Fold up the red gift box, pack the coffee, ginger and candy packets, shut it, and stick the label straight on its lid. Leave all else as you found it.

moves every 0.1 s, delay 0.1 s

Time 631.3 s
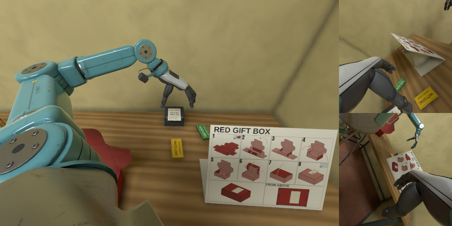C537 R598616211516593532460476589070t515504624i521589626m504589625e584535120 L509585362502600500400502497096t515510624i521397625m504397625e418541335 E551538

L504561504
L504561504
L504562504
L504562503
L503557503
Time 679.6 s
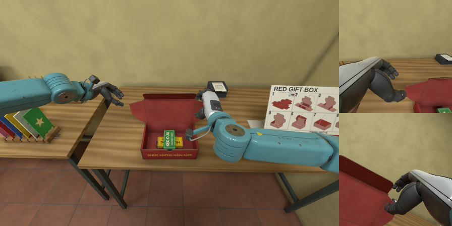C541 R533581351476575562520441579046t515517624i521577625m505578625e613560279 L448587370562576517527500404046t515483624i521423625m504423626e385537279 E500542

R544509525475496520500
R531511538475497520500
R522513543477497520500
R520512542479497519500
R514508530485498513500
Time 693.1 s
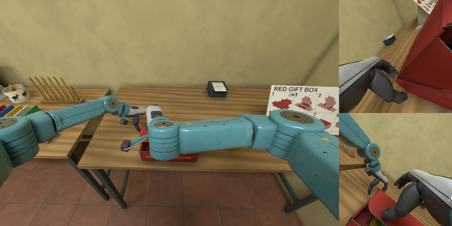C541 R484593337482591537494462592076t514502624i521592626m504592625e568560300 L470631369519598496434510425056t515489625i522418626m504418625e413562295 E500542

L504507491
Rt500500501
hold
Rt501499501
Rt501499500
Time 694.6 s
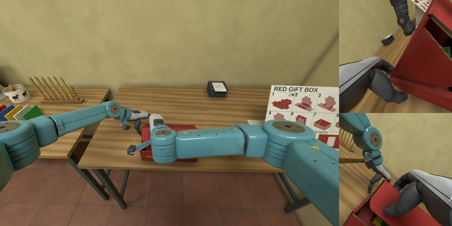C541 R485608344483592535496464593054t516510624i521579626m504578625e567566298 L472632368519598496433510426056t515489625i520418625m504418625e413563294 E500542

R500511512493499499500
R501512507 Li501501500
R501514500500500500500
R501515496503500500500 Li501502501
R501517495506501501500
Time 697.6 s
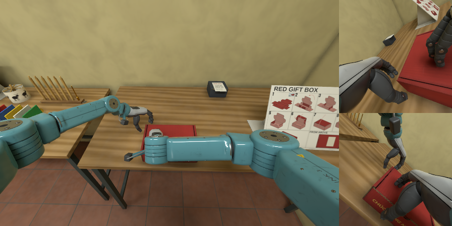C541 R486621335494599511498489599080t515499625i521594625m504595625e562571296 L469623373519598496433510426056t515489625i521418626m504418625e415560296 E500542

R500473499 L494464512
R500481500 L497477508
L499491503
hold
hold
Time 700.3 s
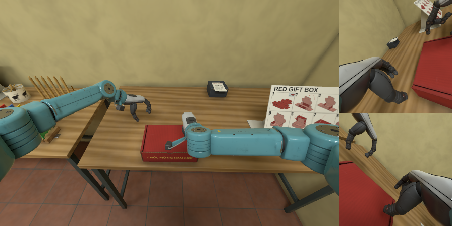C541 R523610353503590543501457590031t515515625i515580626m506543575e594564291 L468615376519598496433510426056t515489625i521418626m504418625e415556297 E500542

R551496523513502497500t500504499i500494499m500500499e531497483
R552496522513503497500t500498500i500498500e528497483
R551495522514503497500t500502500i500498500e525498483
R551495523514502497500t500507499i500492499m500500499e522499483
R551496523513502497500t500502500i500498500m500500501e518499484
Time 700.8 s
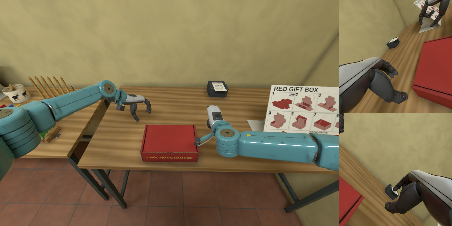C541 R551607365510577564502436577024t515520625i515573626m506543574e608562282 L468615376519598496433510426056t515489625i521418626m504418625e415556297 E500542

R551496523513502497500t500505499i500495499m500501500e515500486
R551496523514502497500t500498500i500503500m500500501e511502488
R551496523514502497500i500502500e508503491
R548496521513502497500e504504494
R530498513508502498500
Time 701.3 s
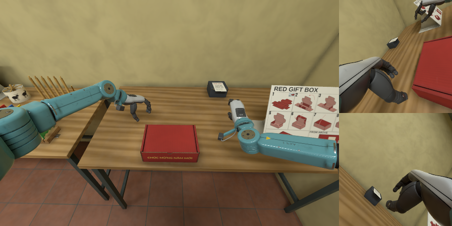C541 R580604379517557581500418558020t515522624i516571625m506543574e614563277 L468615376519598496433510426056t515489625i521418626m504418625e415556297 E500542

R511499505
hold
hold
hold
B503499500
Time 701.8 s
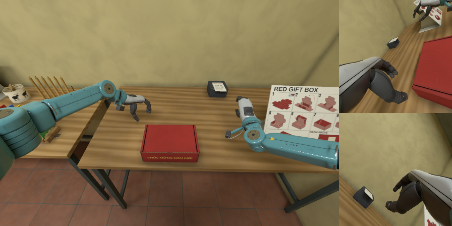C541 R583604380518554582500417555020t515522624i516571625m506543574e613563277 L468615376519598496433510426056t515489625i521418626m504418625e415556297 E500542

B513499499
B526500498
B539500498
B550500498
B557500497
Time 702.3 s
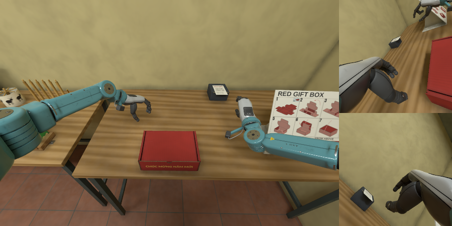C541 R583604380518554582500417555020t515522624i516571625m506543574e614564277 L468615376519598497433510426056t515489625i521418626m504418625e415556297 E500542

B560500497
B560499497
L500500500 B557499497
B550500497
B540500498
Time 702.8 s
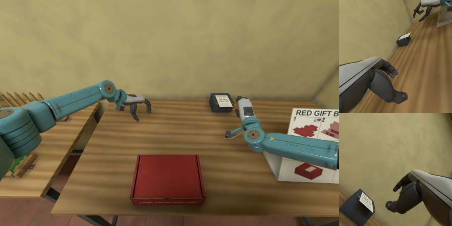C541 R583604380518555582500417556020t515522624i516571625m506543574e613563274 L468615376519598496433510426056t515489625i521418626m504418625e415556294 E500542

B528500499
B515500499
hold
hold
hold
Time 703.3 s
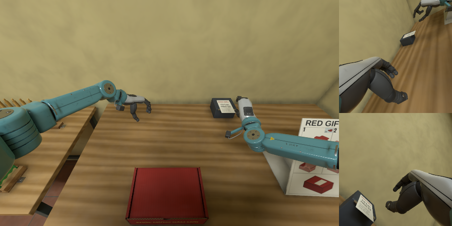C541 R583604380518555582500417555020t515522624i516571625m506543574e613564277 L468615376519598496433510426056t515489625i521418626m504418625e415556297 E500542

hold
hold
hold
hold
E492496
E468484
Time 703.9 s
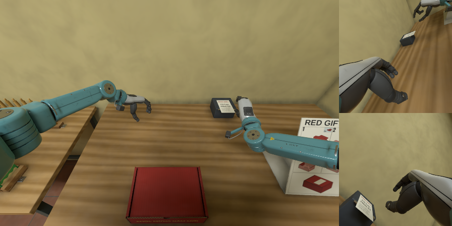C541 R580604382517555582499417555020t515522624i516571625m506543574e613564279 L466615375519598497435510425056t515489625i521418626m504418625e413556295 E499541

E437468
E412455
E405452
E419459
E449474
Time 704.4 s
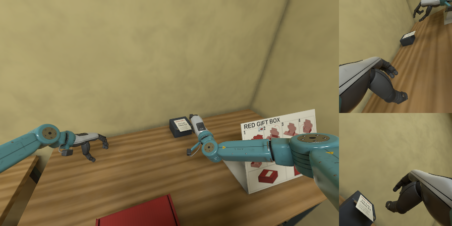C528 R508609399481555582476417550020t515522624i516571625m506543574e581569319 L407620345518598505472510404056t515489625i521418626m504418625e394561250 E474529

hold
hold
hold
hold
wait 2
R497515505t500503500i500498500
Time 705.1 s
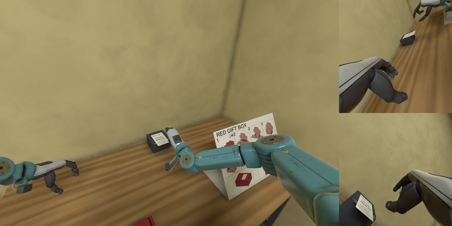C527 R499610399476555580473417549020t515522624i516571625m506543574e576569323 L401621339518598506478510403056t515489625i521418626m504418625e392562244 E471527

R495530509t500502500
R493538511t501510498i501490498m500500498
R493536512t500503500i500497500m500501500
R493534512t500507499i500494499m500500499e469519497
R493531512t499497501i499503501m500500501e468517496
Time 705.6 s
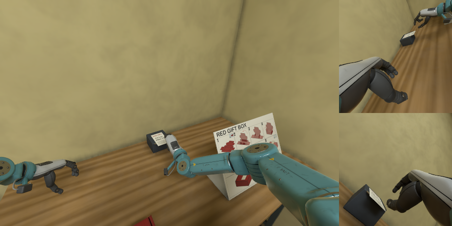C527 R496627404476554580473417548011t516528623i516565625m506544573e563579322 L401621339518598506478510403056t515489625i521418626m504418625e392562244 E471527

R492520515t500503499i500496499e469513496
R491509517t501511497i502489497m500500497
R490503518t500498501i500502501m500500501
R491503517i499506502
R494502511
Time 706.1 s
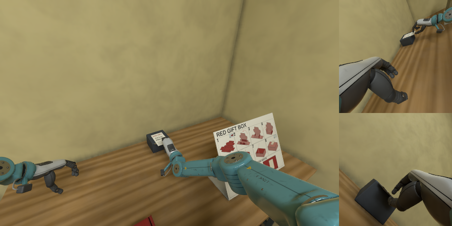C527 R491633413476555580473417549009t516530624i516564625m506543574e547585319 L401621339518598506478510403056t515489625i521418626m504418625e392562244 E471527

hold
hold
hold
hold
R500499500t500507500i500494500
R500498500
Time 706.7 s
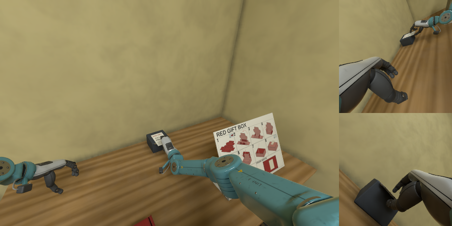C527 R490633414476555580473417549013t515527625i515567626m506543575e545585319 L401621339518598506478510403056t515489625i521418626m504418625e392562244 E471527

R500497500i500494500
R500497500t500505500i501493500
R500497500t500505500i501494500
R501497500i501493500
R500497500t500505500i501493500
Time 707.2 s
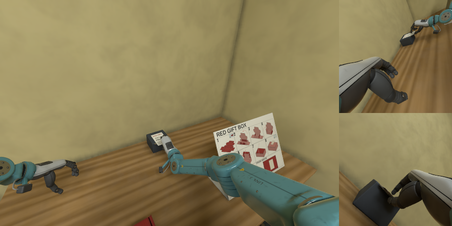C527 R490632414476555580473417549000t516536625i516557626m506543575e547584319 L401621339518598506478510403056t515489625i521418626m504418625e392562244 E471527

R500497500t499505500i500494499
R500497499t499505500
Rt500502499i500496499m500500499
R500499500t500507497i501493498m500500497
Rt501508497
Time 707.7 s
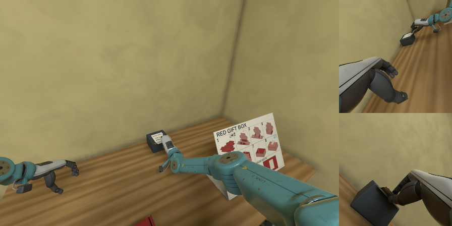C527 R490630414476555580473417549000t515538625i517551626m506543574e548583320 L401621339518598506478510403056t515489625i521418626m504418625e392562244 E471527

Rt500509497i501492497m500500497
Rm500500497
Rm500500497
Rm500500497
Rm500500497
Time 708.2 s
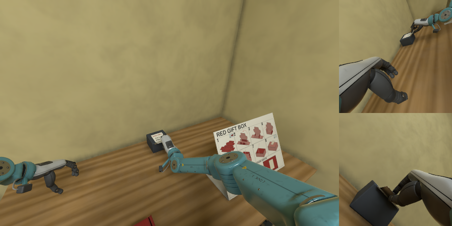C527 R490630414476554580473417549000t515540624i517551626m506543569e548583320 L401621339518598506478510403056t515489625i521418626m504418625e392562244 E471527

Rt501507498m500500497
Rm500500497
R501498498
R502496496
R503493494m500501499
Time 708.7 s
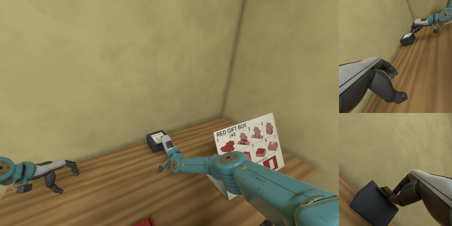C527 R491630413476555580473417549000t515540624i517551625m506543565e550582320 L401621339518598506478510403056t515489625i521418626m504418625e392562244 E471527

R504491493
R506489491
R507486488
R508484486
R508484485
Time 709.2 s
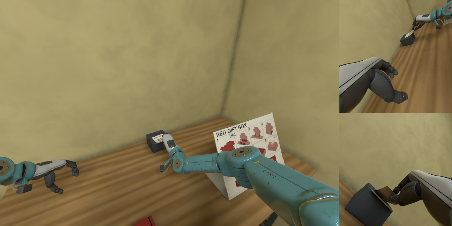C527 R493624408476555580473417549000t515540624i517551625m506544564e562578322 L401621339518598506478510403056t515489625i521418626m504418625e392562244 E471527

R509484483e525487502
R512481478e528485501
R515479473e532485498
R516478471e533486495
R513483477e525489495
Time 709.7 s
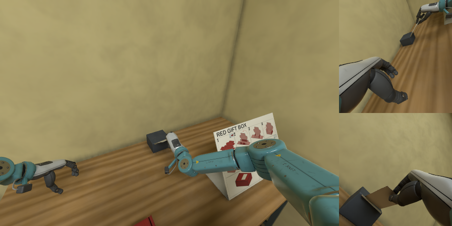C527 R500613395476555580473417549000t515540624i517551625m506544564e577571322 L401621339518598506478510403056t515489625i521418626m504418625e392562244 E471527

R506491489
hold
hold
hold
hold
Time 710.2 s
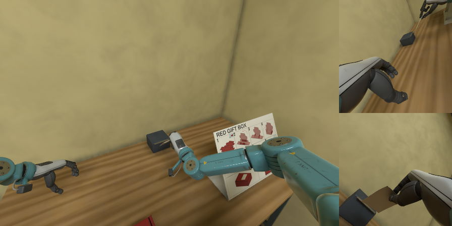C527 R502611393476555580473417549000t515540624i517551625m506544564e580570321 L401621339518598506478510403056t515489625i521418626m504418625e393562244 E471527

R484500483501498501500
R468500467501497501500
R460499459502496501500e481511503
R461498460502496502500e478511503
R461499461502496502500e475512502
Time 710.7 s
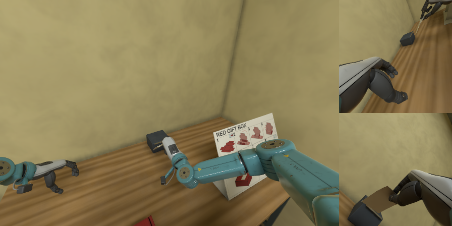C527 R490610380472552580472415546000t515540624i517551625m506544564e574574322 L401621339518598506478510403056t515489625i521418626m504418625e392562244 E471527

R461499461502497501500e473514500
R461499460502497501500e470515499
R460499460502496502500e469514498
R461499460502496502500e467514496
R461499460502496501500e466514494
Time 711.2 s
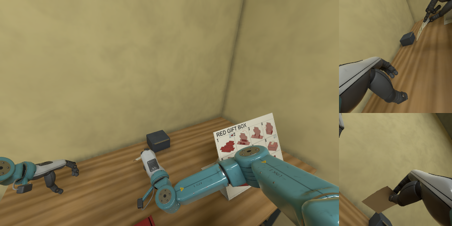C527 R467610357464548580472413540000t515540624i517551625m506544564e558581321 L401621339518598506478510403056t515489625i521418626m504418625e392562244 E471527

R461499460502496501500e465514492
R461499461502496501500e463514490
R461499460502496501500e463513488
R461498460502496501500e462511485
R461498460502496502500e462510482
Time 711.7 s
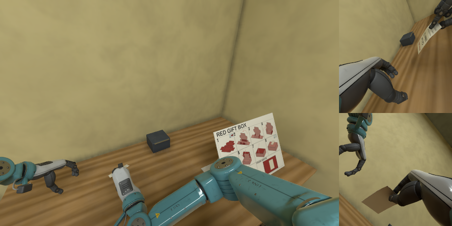C527 R448609338459545579471411536000t515540624i517551625m506544564e539588315 L401621339518598506478510403056t515489625i521418626m504418625e392562244 E471527

R464499463502496502500e464508482
R477500476
hold
R499500500
hold
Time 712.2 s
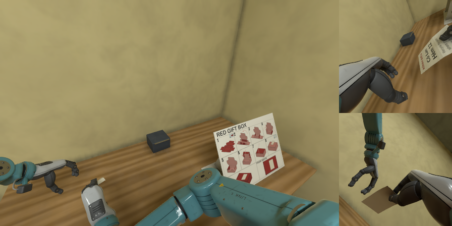C527 R436608325455543578472410533000t515540624i517551625m506544564e529590310 L401621339518598506478510403056t515489625i521418626m504418625e392562244 E471527

hold
hold
B499500500
B493501496
B481504490
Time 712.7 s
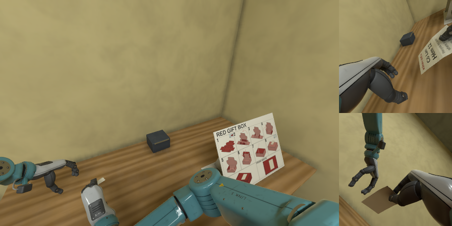C527 R436608325455543578472410533000t515540624i517551625m506544564e529590310 L401621339518598506478510403056t515489625i521418626m504418625e393562244 E471527

B468507484
B457509479
B448511474
B443512470
R501499499 B440513469
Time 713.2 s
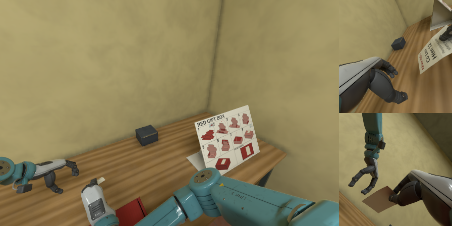C527 R436608325455543578472410533000t515540624i517551625m506544564e529590310 L401621339518598506478510403056t515489625i521418626m504418625e392562244 E471527

B440513469
B444513471
B451511474
B460509479
B470506485
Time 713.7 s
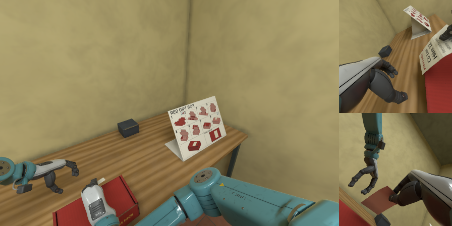C527 R436608325454542578472410533000t515540624i517551625m506544564e528590312 L401621339518598506478510403056t515489625i521418626m504418625e391562246 E471527

B483503491
hold
hold
hold
hold
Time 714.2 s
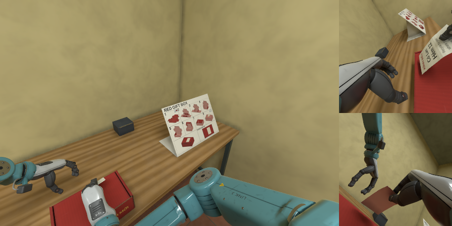C527 R436608325455543578472410533000t515540624i517551625m506544564e529590310 L401621339518598506478510403056t515489625i521418626m504418625e393562244 E471527

hold
hold
hold
E505503
E526512
